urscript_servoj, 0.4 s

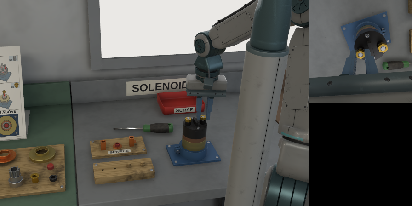R joints 27 23 49 112 -21 54 -144, 490 99 139, 0 0 -100, 6 100 0, 16. Torso joints 496. Base. Camera -545 326 730, 88 -7 -47, -6 -100 3
servoj([0.4695, 0.3949, 0.8490, 1.9570, -0.3651, 0.9453, -2.5202])
rq_move(218)
set_torso([0.496])
set_base([0.000, 0.000, 0.0000])

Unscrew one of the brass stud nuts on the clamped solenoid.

servoj([0.4676, 0.3945, 0.8467, 1.9569, -0.3642, 0.9450, -2.5129])
rq_move(192)
set_base([0.000, 0.000, -0.0006])
